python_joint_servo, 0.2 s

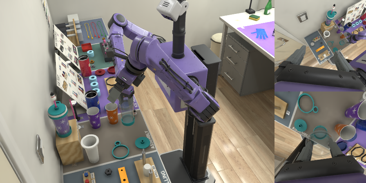R joints 130 20 62 122 98 73 23, 347 -22 1020, 0 0 -100, 66 -75 0, 55. L joints 153 59 78 69 62 148 -79, 436 390 1441, 39 -33 -86, -67 -74 -2, 94. Torso joints 786. Base. Camera 547 1139 2019, -18 -77 -62, -96 27 -6
right.servo_j([2.261, 0.354, 1.074, 2.123, 1.706, 1.281, 0.406])
right.gripper.move(0.055)
left.servo_j([2.678, 1.035, 1.358, 1.198, 1.075, 2.576, -1.388])
left.gripper.move(0.094)
torso.move(0.786)
base.move(0.000, 0.000, 0.000)

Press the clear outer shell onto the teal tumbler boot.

right.servo_j([2.207, 0.329, 1.034, 1.905, 1.713, 1.342, 0.162])
right.gripper.move(0.067)
left.servo_j([2.679, 1.036, 1.358, 1.199, 1.074, 2.577, -1.388])
